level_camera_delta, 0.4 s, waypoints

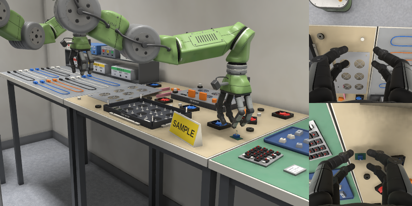R 246 323 994, 0 100 0, -52 0 85, 27, tips 18 -22 146, 18 22 147, -18 22 147, -18 -22 147. L -318 251 1470, 0 100 0, -66 0 75, 54, tips 18 35 147, 18 -35 147, -18 -35 146, -18 35 146. Base. Camera 382, 0 26 97, 100 -1 0

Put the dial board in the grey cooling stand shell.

R500544499500500500501t500499501i500500500m500500500r500500500 L500500500500500500501t500500500i500500500m500500500r500500500 B500500500
